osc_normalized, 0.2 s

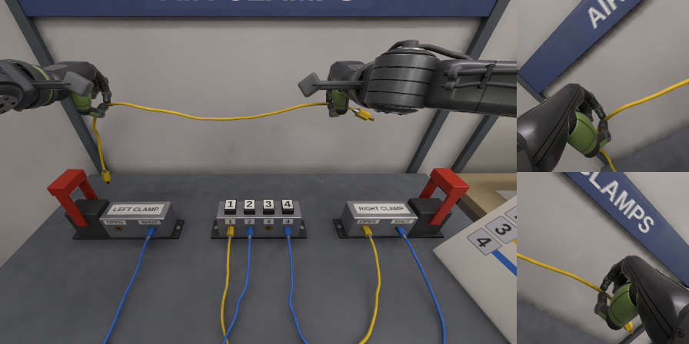R 587 -156 352, 57 -1 -82, 82 0 57, 0, tips 17 36 106, 19 52 108, 6 45 63, -10 43 56, -22 42 51. L 582 326 352, 56 0 -83, -83 -1 -56, 0, tips 17 -37 106, 19 -52 109, 7 -45 63, -10 -43 56, -22 -42 51. Base. Head 0 37. Camera 109 1 532, 79 0 -61, 0 -100 0

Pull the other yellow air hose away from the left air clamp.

[0.013, 0.000, -0.006, 0.000, 0.000, 0.000, 0.99, 0.000, 0.000, 0.000, 0.000, 0.000, 0.000, 0.000, 0.000, 0.000, 0.000, 0.000, 0.000, 0.000, 0.000, 0.000, 0.014, 0.000, -0.007, 0.000, 0.000, 0.000, 1.00, 0.000, 0.000, 0.000, 0.000, 0.000, 0.000, 0.000, 0.000, 0.000, 0.000, 0.000, 0.000, 0.000, 0.000, 0.000, -0.042, 0.000, 0.000, 0.000, 0.000]
